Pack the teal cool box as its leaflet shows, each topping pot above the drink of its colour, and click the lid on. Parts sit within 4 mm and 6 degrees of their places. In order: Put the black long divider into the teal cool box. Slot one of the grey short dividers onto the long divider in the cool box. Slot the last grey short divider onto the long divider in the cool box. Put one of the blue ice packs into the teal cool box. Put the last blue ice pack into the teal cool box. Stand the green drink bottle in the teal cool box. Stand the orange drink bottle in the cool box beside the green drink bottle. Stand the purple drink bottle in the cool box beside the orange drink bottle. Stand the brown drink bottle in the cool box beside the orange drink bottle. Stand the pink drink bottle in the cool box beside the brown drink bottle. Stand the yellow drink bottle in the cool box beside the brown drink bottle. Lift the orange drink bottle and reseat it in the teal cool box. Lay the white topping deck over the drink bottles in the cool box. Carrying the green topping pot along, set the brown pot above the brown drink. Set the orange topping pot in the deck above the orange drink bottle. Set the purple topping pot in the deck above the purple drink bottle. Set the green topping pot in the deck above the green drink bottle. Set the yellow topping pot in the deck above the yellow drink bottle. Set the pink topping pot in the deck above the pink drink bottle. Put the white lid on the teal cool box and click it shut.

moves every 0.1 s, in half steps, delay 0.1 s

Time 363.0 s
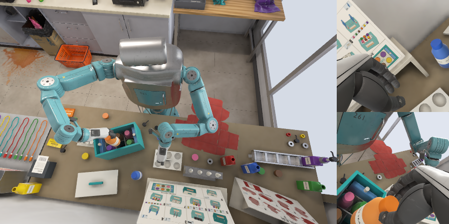C568 R416709300500600500598500519029t515524624i521567625m504569625e355666351 L489736276500600500513500599018t515469624i521437625m504437625e556719318

R500572496
R501580494e497530492
R501578494e499528493
R503568495497500501500e503522490
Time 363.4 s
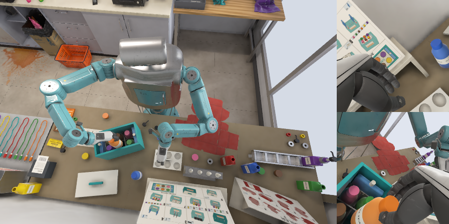C568 R416723299500600500598500519029t515524624i521567625m504569625e354671350 L489736276500600500513500599018t515469624i521437625m504437625e556719318

R502552496
R501538498
R500534500
R500536500
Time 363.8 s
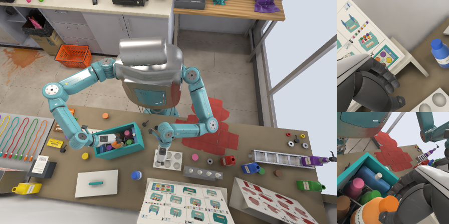C568 R416736298500600499598500519029t515524624i521567625m504569625e354676348 L489736276500600500513500599018t515469624i521437625m504437625e556719318

R500550500
R500568500e505526491
R502580501e509530487
R500580500e508534488
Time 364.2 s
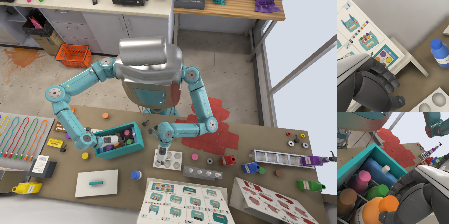C568 R416746298500600499598500519029t515524624i521567625m504569625e355681347 L489736276500600500513500599018t515469624i521437625m504437625e556719318

R500568500e506532492
R500550500e505526494
R500532500e504516496
R499524502
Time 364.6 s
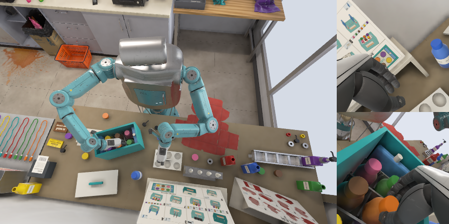C568 R416761298500600499598500519029t515524624i521567625m504569625e356687345 L489736276500600500513500599018t515469624i521437625m504437625e556719318

hold
R500506500
R500506500
hold
hold
